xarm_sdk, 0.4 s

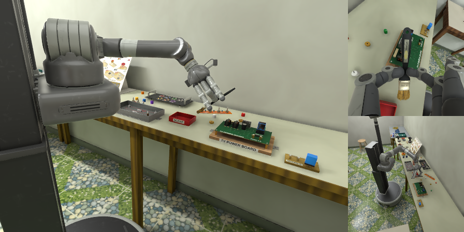R 595 -39 941, 34 -61 -72, -73 -65 21, 4, tips 0 -17 157, 30 107 171, 0 10 160, -30 102 174. Camera -12 -619 1171, 52 78 -36, 84 -54 5
arm.set_servo_cartesian([594.9, -39.2, 941.3, 164.1, -41.7, -37.6])
arm.set_gripper_position(20)
arm.move_thumb(0.0, -16.6, 156.9)
arm.move_index(30.3, 107.2, 170.8)
arm.move_middle(0.0, 10.3, 159.8)
arm.move_ring(-30.3, 102.3, 173.8)

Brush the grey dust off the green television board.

arm.set_servo_cartesian([584.9, -5.0, 937.6, 162.6, -38.4, -34.5])
arm.set_gripper_position(0)
arm.move_thumb(0.0, -4.5, 149.9)
arm.move_index(30.3, 108.5, 170.2)
arm.move_middle(0.0, -10.8, 145.7)
arm.move_ring(-30.3, 108.5, 169.4)
